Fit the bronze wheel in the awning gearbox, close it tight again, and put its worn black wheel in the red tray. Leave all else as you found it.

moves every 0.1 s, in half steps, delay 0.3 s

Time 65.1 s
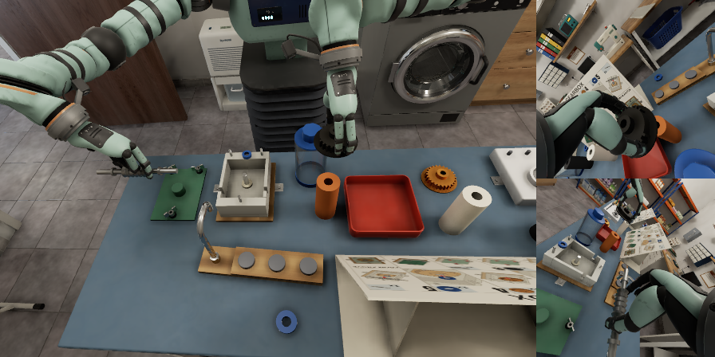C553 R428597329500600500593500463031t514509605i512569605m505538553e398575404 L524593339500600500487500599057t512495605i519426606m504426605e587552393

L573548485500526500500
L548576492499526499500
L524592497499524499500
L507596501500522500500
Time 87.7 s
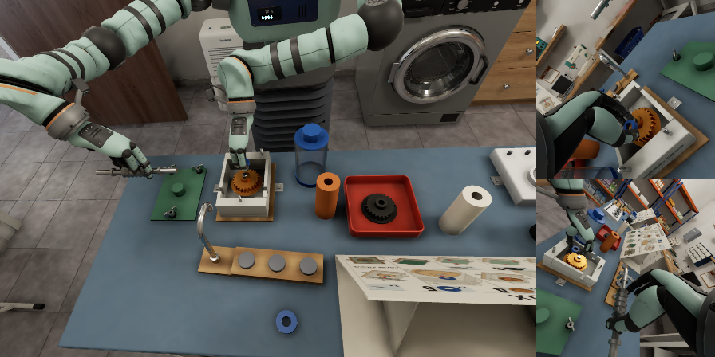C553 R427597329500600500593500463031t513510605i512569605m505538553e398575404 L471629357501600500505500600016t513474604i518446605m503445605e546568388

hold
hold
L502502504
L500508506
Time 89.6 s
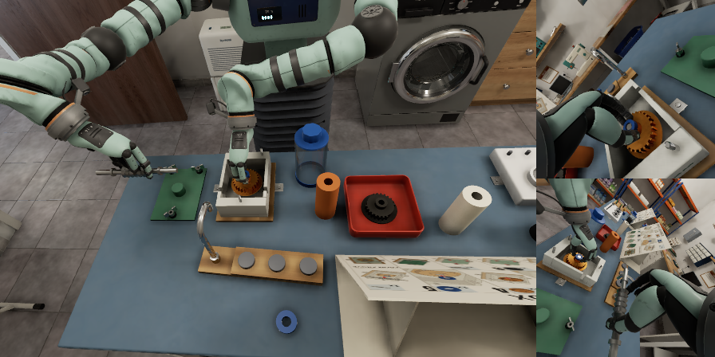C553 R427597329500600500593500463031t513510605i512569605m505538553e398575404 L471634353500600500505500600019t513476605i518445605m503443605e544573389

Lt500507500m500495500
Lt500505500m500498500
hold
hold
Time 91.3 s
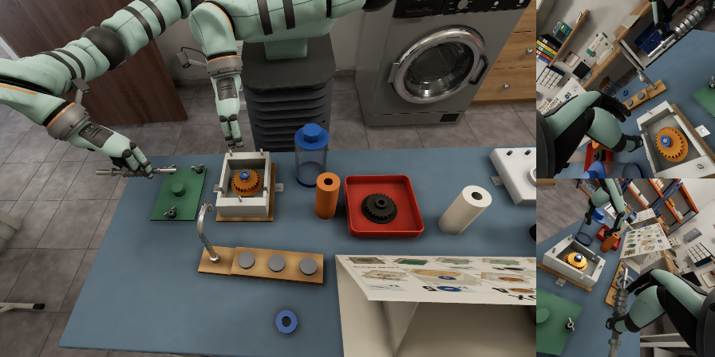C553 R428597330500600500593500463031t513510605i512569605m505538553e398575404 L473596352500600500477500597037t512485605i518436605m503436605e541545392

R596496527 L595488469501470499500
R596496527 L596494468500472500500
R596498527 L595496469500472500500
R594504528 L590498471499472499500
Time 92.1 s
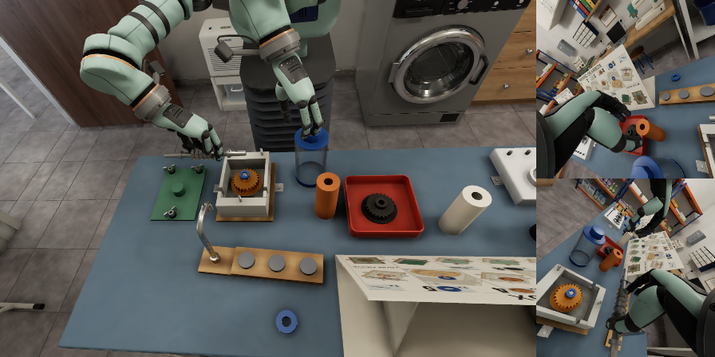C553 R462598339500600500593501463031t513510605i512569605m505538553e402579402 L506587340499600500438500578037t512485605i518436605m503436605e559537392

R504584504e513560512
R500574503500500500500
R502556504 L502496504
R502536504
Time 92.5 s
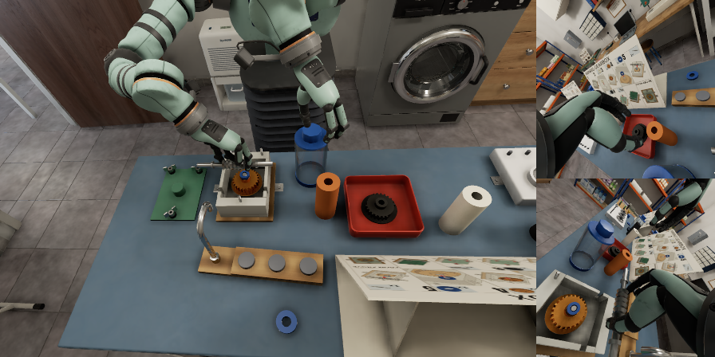C553 R471613341500600500592500462031t513510605i512569605m505538553e405589403 L513587338500600500433500574037t512485605i518436605m503436605e563537392

R500516503
hold
hold
hold
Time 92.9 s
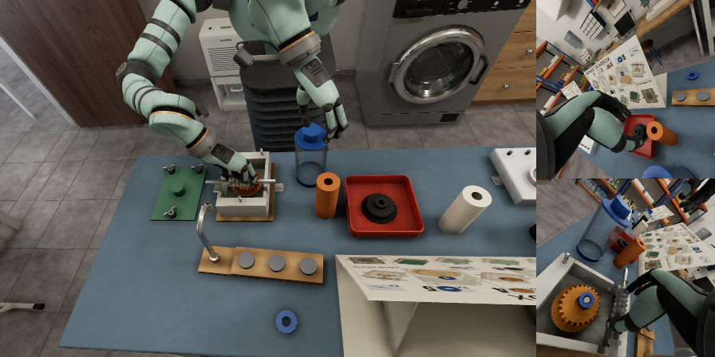C553 R471627341500600500593500462031t513510605i512569605m505538553e406597406 L513587338500600500433500574037t512485605i518436605m503436605e563537392

R501496501500498494500
R501498501499496486500
R501504501499498483500
R500506503499500486500
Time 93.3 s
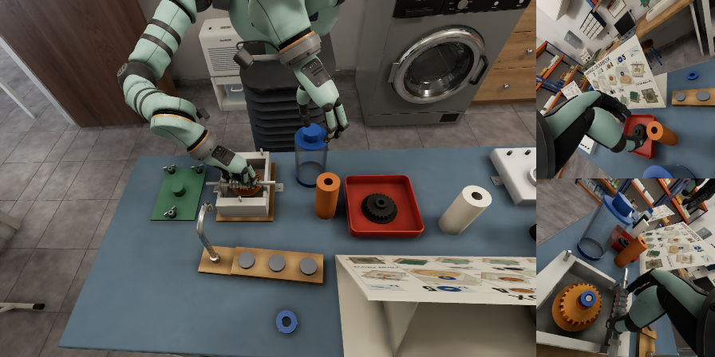C553 R471628341501600500593499462031t513510605i512569605m505538553e406598406 L513587338500600500433500574037t512485605i518436605m503436605e563537392

R502508504500500492500
R503510503
R501512501
R500512503
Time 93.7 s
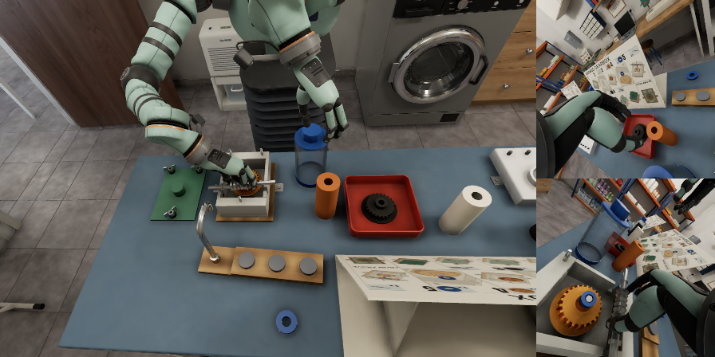C553 R471629341512599500592489463031t513510605i512569605m505538553e406601408 L513587338500600500433500574037t512485605i518436605m503436605e563537392

R497506503
R496502502
R499502501499500507500
R503504503499500513500
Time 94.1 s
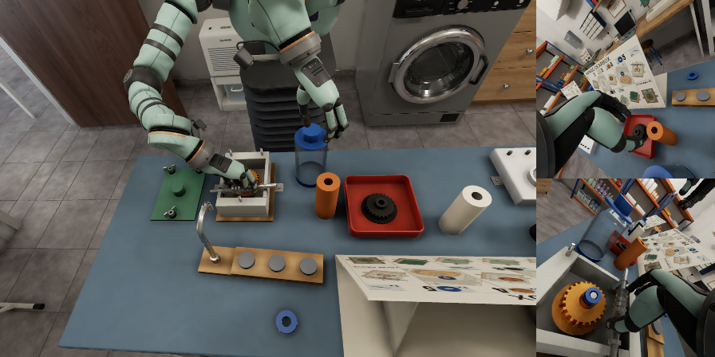C553 R471633341512599500592489463031t513510605i512569605m505538553e406604409 L513587338500600500433500574037t512485605i518436605m503436605e563537392

hold
R500498503500500503500
R500496503
hold
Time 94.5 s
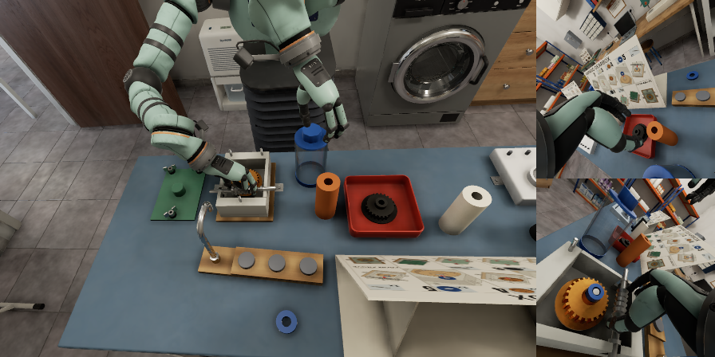C553 R471634341507600500593493463031t513510605i512569605m505538553e407603409 L513587338500600500433500574037t512485605i518436605m503436605e563537392

hold
R503502503500500506500
R503510503501500511500
R504512501500500508500
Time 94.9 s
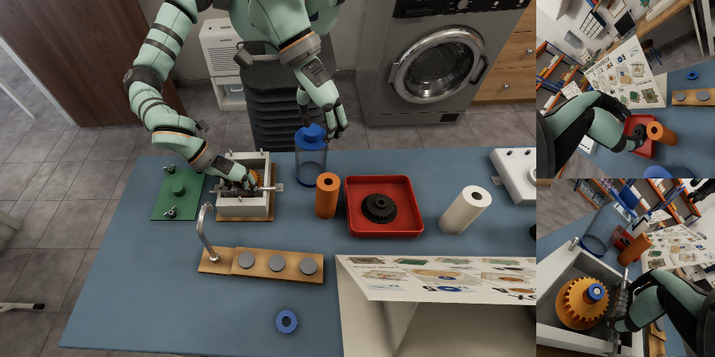C553 R471635341506600500593494463031t513510605i512569605m505538553e407603408 L513587338500600500433500574037t512485605i518436605m503436605e563537392

R504510501499500504500
R503508503
R502504504
R500500503
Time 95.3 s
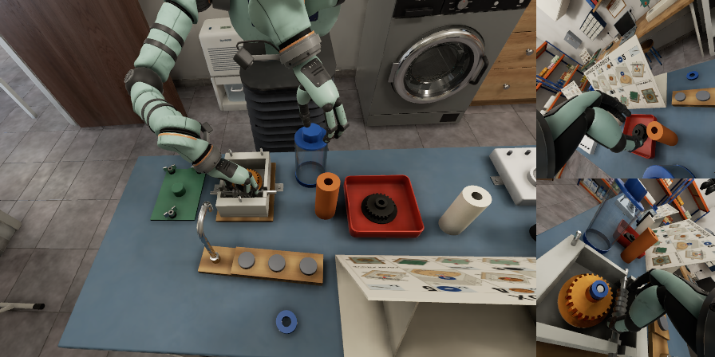C553 R471638341501600500593499463031t513510605i512569605m505538553e408603408 L513587338500600500433500574037t512485605i518436605m503436605e563537392

hold
hold
R501498501t500508499i501491499
Rt500503500i500497500
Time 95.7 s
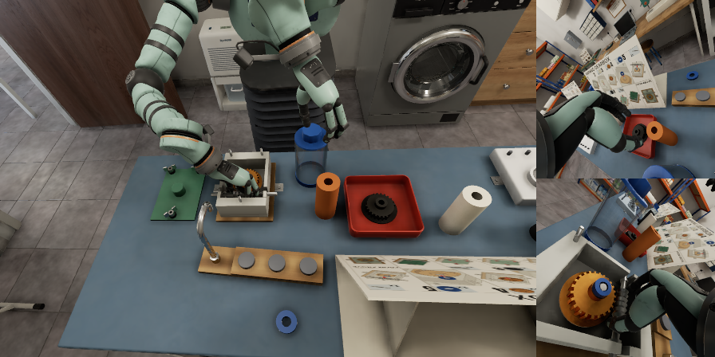C553 R471639341500600500593500463031t513510605i512569605m505538553e408604408 L513587338500600500433500574037t512485605i518436605m503436605e563537392

Rt500499500i500501500
Rt500499500i500502500
Rt500498500i500502500
Rt500498500i500502500
Rt500497500i500503500
Rt499497500
R502492504
R502476504t500499500
R501458501m500499504
R501444501500502500500m500500505
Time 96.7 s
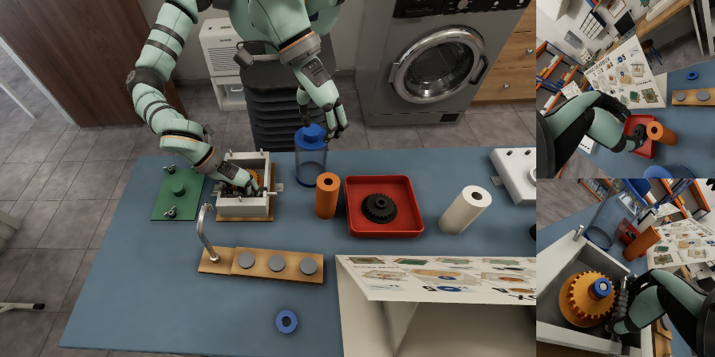C553 R471639341500600500593500463038t513505605i512574605m505538553e408604408 L513587338500600500433500574037t512485605i518436605m503436605e563537392

R500438503501506501500m500500505
R502448504500516500500m500500505
R503466505500528500500m500499504
R502478507500534500500m500499504
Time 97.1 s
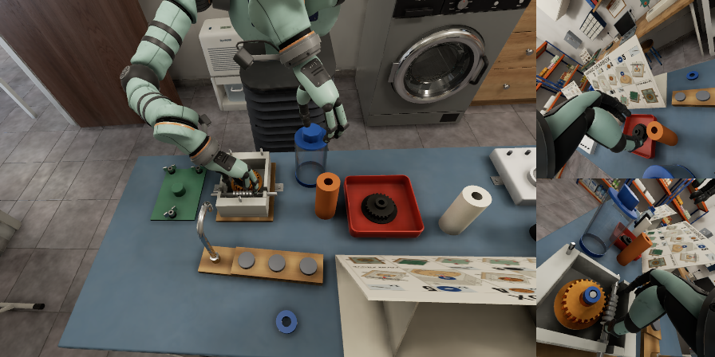C553 R471630341500600500592500462039t513505605i512574605m505537557e407600406 L513587338500600500433500574037t512485605i518436605m503436605e563537392

R500484506500536500500
R502486507500536500500
R503486505500536500500
R503488505500536500500
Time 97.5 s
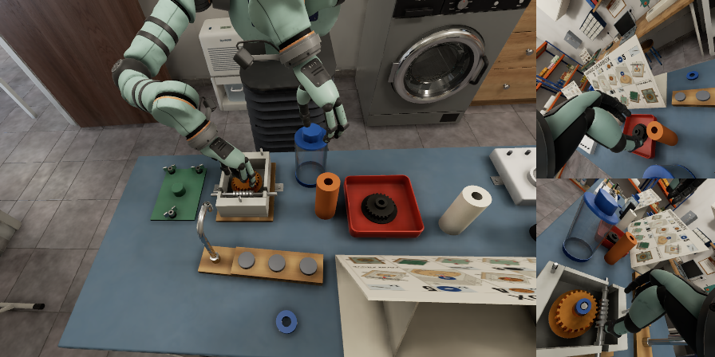C553 R471624342500600500582500443038t513505605i512574605m505536562e404596406 L513587338500600500433500574037t512485605i518436605m503436605e563537392

R502488507500536500500
R502488507500536500500
R502488507500536500500
R500486506500536500500
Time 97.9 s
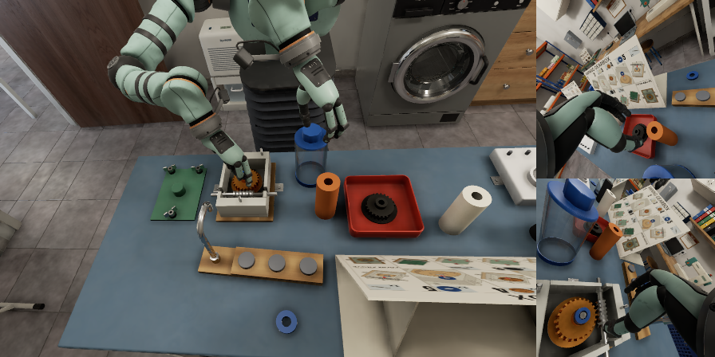C553 R471621343500600500563500422038t513505605i512574605m505536562e402594407 L513587338500600500433500574037t512485605i518436605m503436605e563537392

R500486506500536500500
R503486505500536500500e515498489
R503486505500536500500
R502488507500536500500
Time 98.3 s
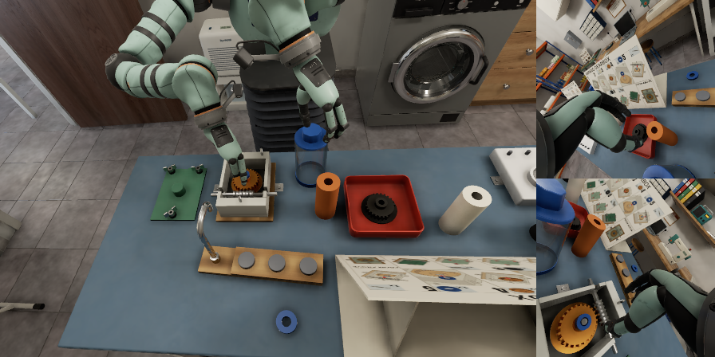C553 R471619344500600500536500407038t513505605i512574605m505536562e402591406 L513587338500600500433500574037t512485605i518436605m503436605e563537392

R502488507500536500500
R503488505500534500500
R503488505499528501500
R502492504499516501500
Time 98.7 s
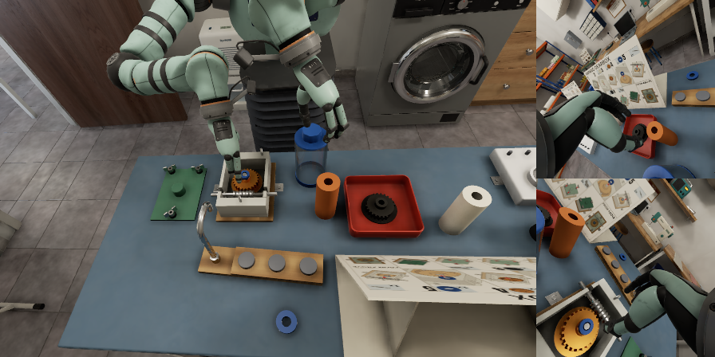C553 R471617345501600500513500401038t513505605i512574605m505536562e404590404 L513587338500600500433500574037t512485605i518436605m503436605e563537392

R502494504501506501500
hold
R501498501500500500500
hold
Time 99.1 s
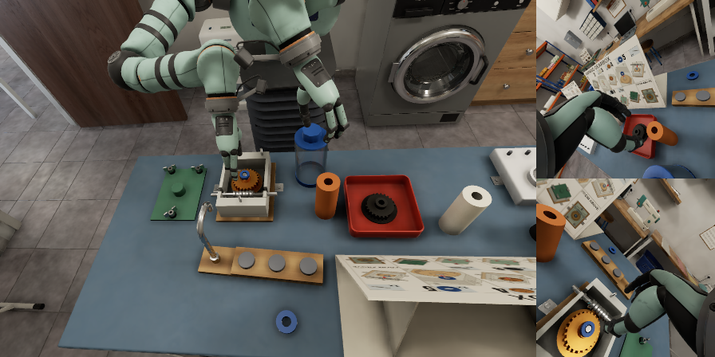C553 R471616345500600500495500400038t513505605i512574605m505536562e407588402 L513587338500600500433500574037t512485605i518436605m503436605e563537392

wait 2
Rt499499500i501502501m500500504
Rt499494500i502507500m499505519
Rt500489500i504512500m498524537
Rt500487498i505512498m498544537
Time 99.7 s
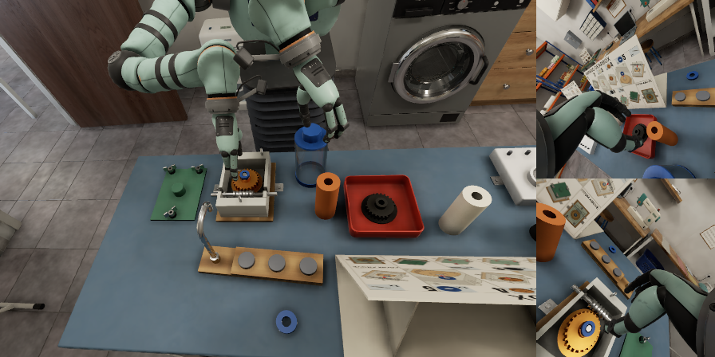C553 R471616345500600500495500400038t513505605i512574605m505536562e407588402 L513587338500600500433500574037t512485605i518436605m503436605e563537392

Rt500490498m499545523
Ri502504499m500534507
Rm500517501
hold
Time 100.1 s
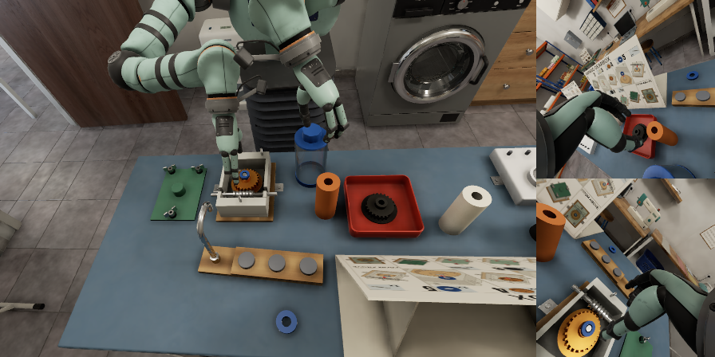C553 R471616345500600500495500400063t513494605i516585605m504555598e407588402 L513587338500600500433500574037t512485605i518436605m503436605e563537392

hold
hold
hold
hold
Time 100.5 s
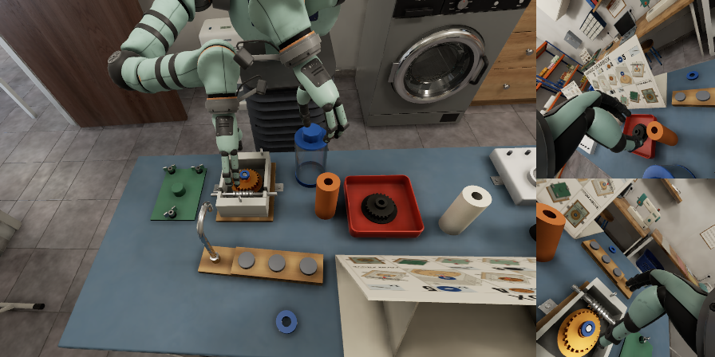C553 R471616345500600500495500400081t512489603i518589604m503590606e407588402 L513587338500600500433500574037t512485605i518436605m503436605e563537392

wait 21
R478496507t500506501i500495501m500498499
R451496510t500512501i500489501m500493499
R423496514t500516501i500485501m500488500
R402496517t500514500i500487500m500487500
R393496517t500513500i500488500m500487500
R393498517t500506500i500495500m500488500
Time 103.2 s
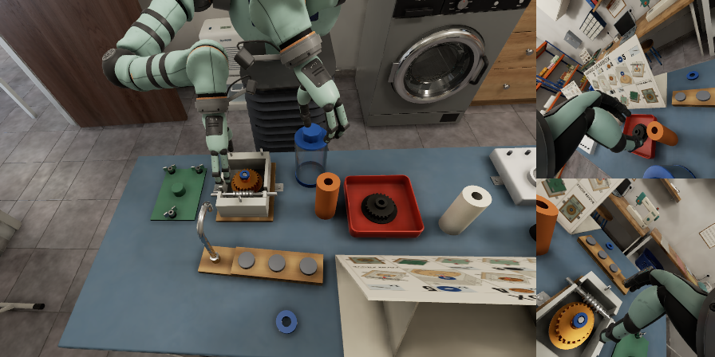C553 R464616346500600500495500400074t513497604i518581605m503585605e402588404 L513587338500600500433500574037t512485605i518436605m503436605e563537392

R396500517t500505500i500495500m500495500
R403506515i500497500m500495500
R430532512t500506500i500496500m500499500
R458558508t501518497i500489498m500495499
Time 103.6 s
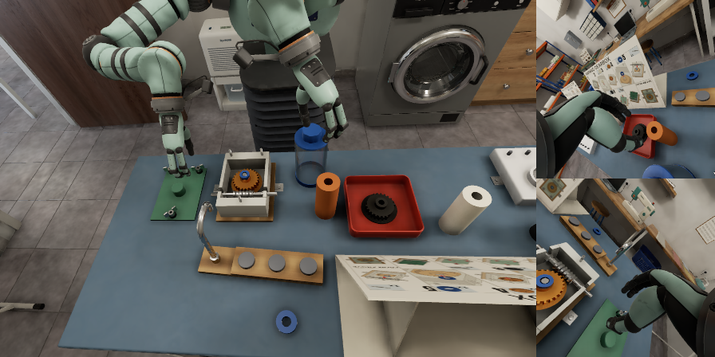C553 R440616349500600500495500400047t513510604i518569605m503570605e386585418 L512587338500600500433500574037t512485605i518436605m503436605e563537392

R482560505t500503500i500497500m500499500
R497552503t500496500i500502500m500499500
R503528503
R503506503
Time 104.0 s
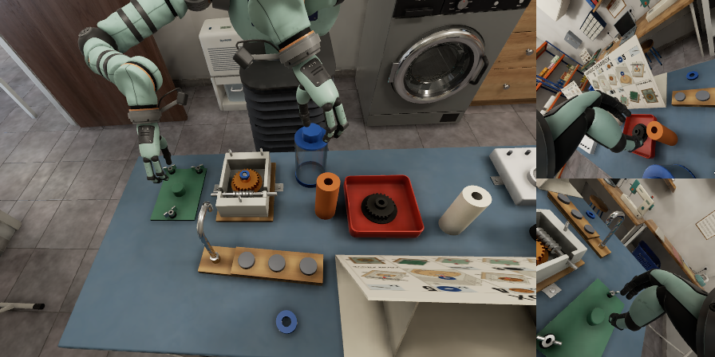C553 R426625351500600500495500400031t513521603i518561605m503566605e378586430 L513587338500600500433500574037t512485605i518436605m503436605e563537392

hold
hold
R501512501
R501528501
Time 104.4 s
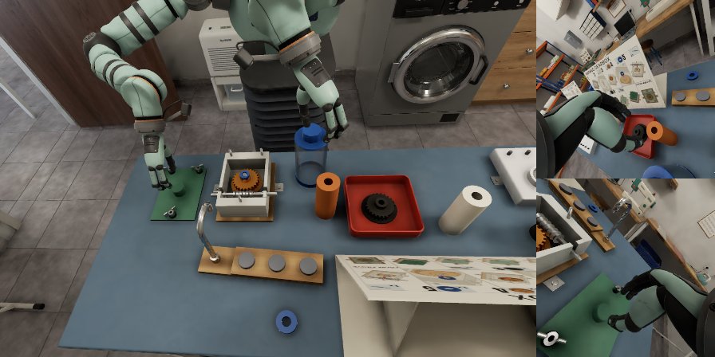C553 R426631351500600500495500400040t513514604i518565605m503566605e378589432 L513587338500600500433500574037t512485605i518436605m503436605e563537392

R501536501
R501540501
R501534501
R503528503
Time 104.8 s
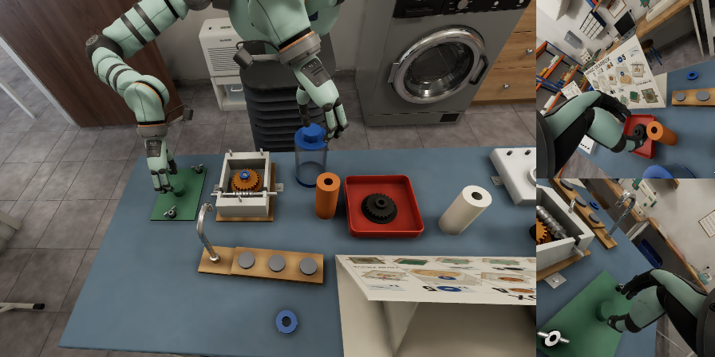C553 R426635351500600500495500400040t512513604i518566605m503566605e379591432 L513587338500600500433500574037t512485605i518436605m503436605e563537392

R502524504
R501518501
R501508501
hold
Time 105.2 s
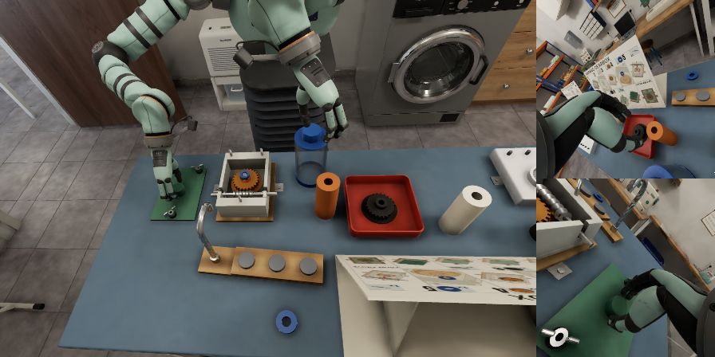C553 R426643351500600500495500400040t512513604i518566605m503566605e380596433 L513587338500600500433500574037t512485605i518436605m503436605e563537392

hold
Rt500503500i500497500m500498500
Rt500505500i500495500m500496500
Rm500496500
Rt500504500i500496500m500496500
Rt500499500i500496500m500496500
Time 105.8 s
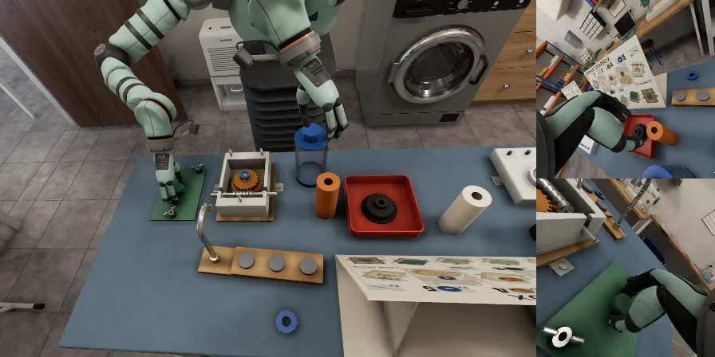C553 R426646351500600500495500400040t512513604i518565605m503566605e380597433 L513587338500600500433500574037t512485605i518436605m503436605e563537392

Ri500496500m500496500
Ri500496500m500496500
Ri500501500m500496500
Rm500496500
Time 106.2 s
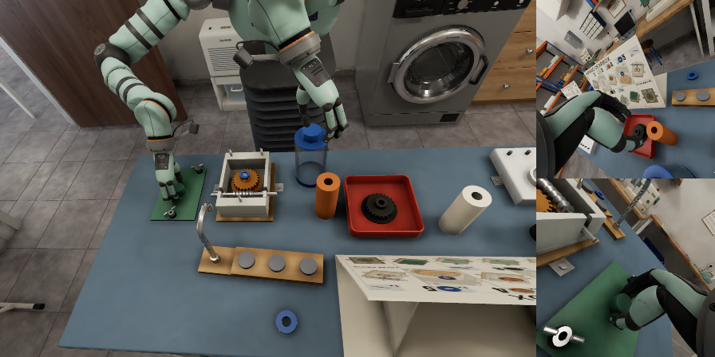C553 R426646351500600500495500400031t513517604i518560605m503561605e380597433 L513587338500600500433500574037t512485605i518436605m503436605e563537392

Rm500496500
Rt500501500i500499500m500501500
Rt501506499i500496499m500499499
hold
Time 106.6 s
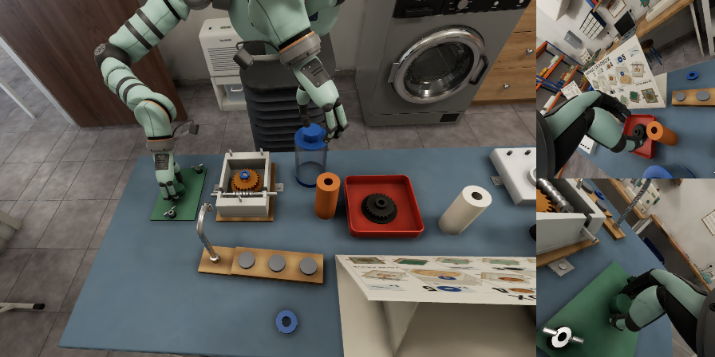C553 R426646351500600500495500400030t512516604i518559605m503556605e380597433 L513587338500600500433500574037t512485605i518436605m503436605e563537392

Ri500496500
Rt500506500i500496500m500498500
R501492501500502500500t500507499i500495499m500497499
R501486501t500508499
R501482501t501510498i499493498m500496499
R503480503t501511498i499493498
Rt501512498i499492498m501496499
R503488503t501513498i500491498
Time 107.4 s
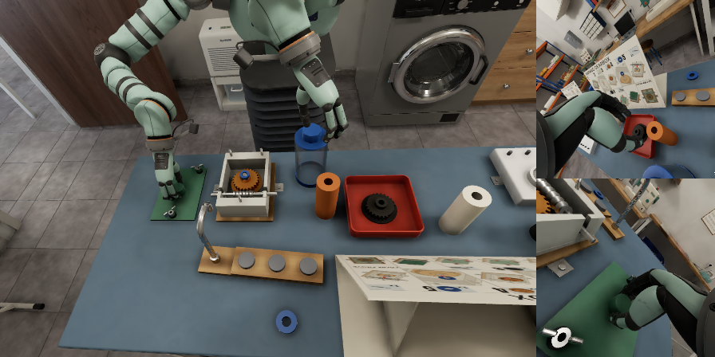C553 R426645351500600500494500400026t513518604i518557605m503556605e380597433 L513587338500600500433500574037t512485605i518436605m503436605e563537392

hold
Rm500496499
R501496501t501513497
R501500501i499490498
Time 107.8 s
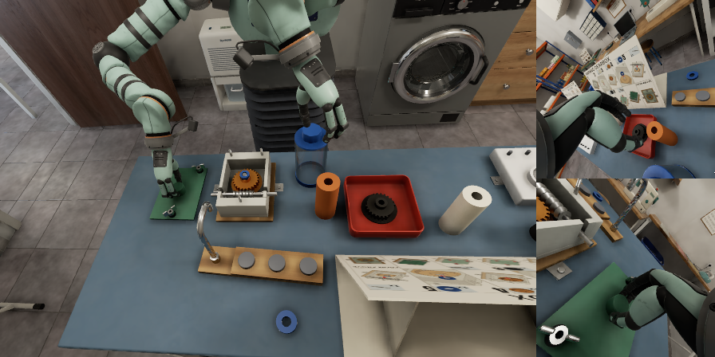C553 R426643351500600500494500400025t513519604i518557605m504555605e380596433 L513587338500600500433500574037t512485605i518436605m503436605e563537392

R503504503t501510498i499493498
R503502503t500503499i500497499m500499499
Rt500499500i500501500m500501500
Rt500499500i500501500m500502500
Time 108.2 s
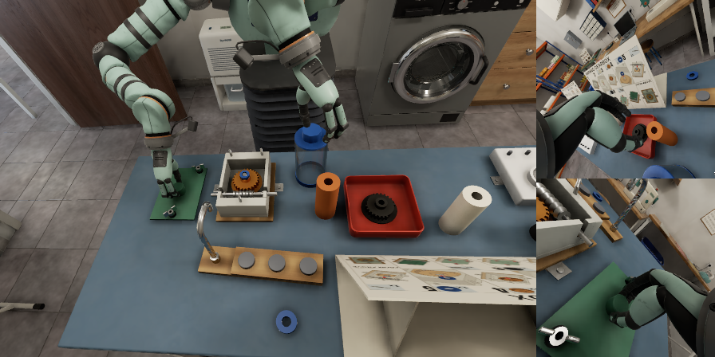C553 R426643351500600500494500400025t513519605i518557605m503555605e380596433 L513587338500600500433500574037t512485605i518436605m503436605e563537392

Rt500498500i500502500m500502500
Rt500498500i500502500m500503500
Rt500495500i500506500m500507500
Ri500507500m500508500
Rt500497500i500505500
hold
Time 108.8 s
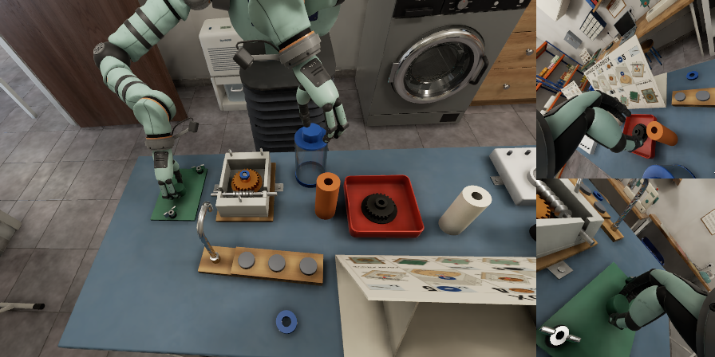C553 R426644351500600500494500400030t512516605i518559605m503557605e380597433 L513587338500600500433500574037t512485605i518436605m503436605e563537392

hold
R501502501500502500500m500501500
R504508501
R504506501
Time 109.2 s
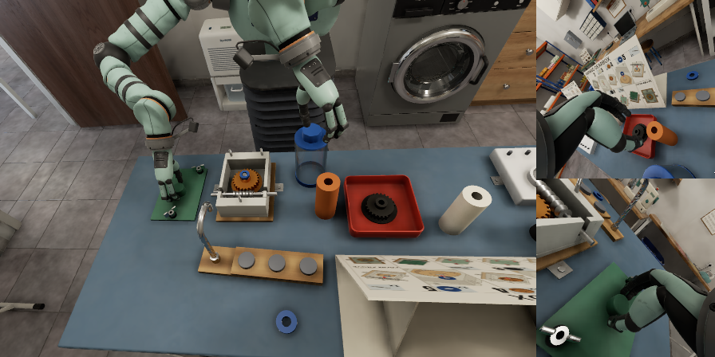C553 R426644351500600500494500400041t512512605i518566606m503565605e380597433 L513587338500600500433500574037t512485605i518436605m503436605e563537392

hold
hold
Rt500503500i500497500m500497500
Rt500505500i500495500m500495500
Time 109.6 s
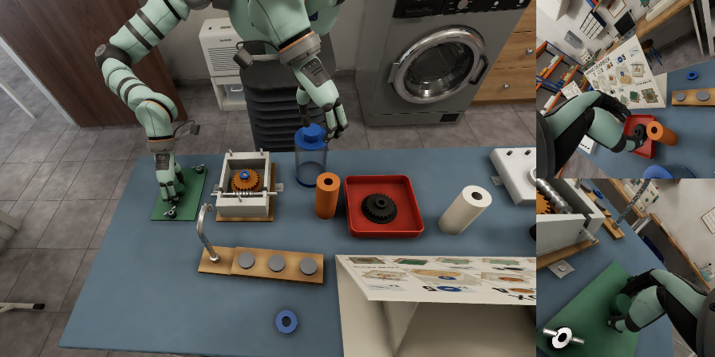C553 R426646351500600500493500400041t512512605i518565606m503566605e381598433 L513587338500600500433500574037t512485605i518436605m503436605e563537392

Rt500505500i500494500
Rt500505500i500494500m500495500
Rt500505500i500494500m500495500
Rt500499500i500494500m500495500
Ri500494500m500495500
Ri500499500m500495500
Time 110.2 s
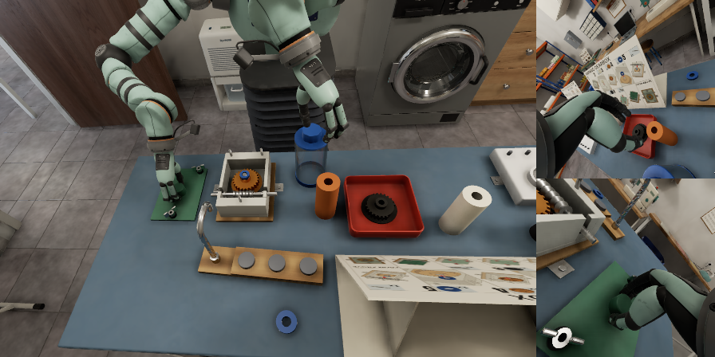C553 R426646351500600500493500400032t512516605i518560606m503561605e381598433 L513587338500600500433500574037t512485605i518436605m503436605e563537392

Rm500495500
R502498504t501506500i499495499m500500499
Rt501511498i499491498m500498499
Rt501516497i499488497m500496498
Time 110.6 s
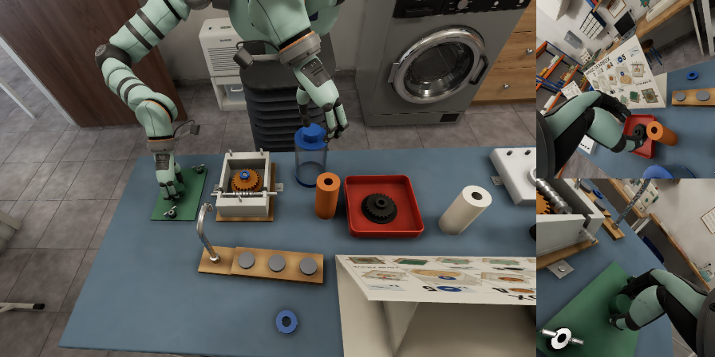C553 R426646351500600500493500400029t512515605i518557606m503555606e381598433 L513587338500600500433500574037t512485605i518436605m503436605e563537392

hold
Rt501516496i500487496m501494498
hold
R501492501
R501486501
R501480501
R503480503
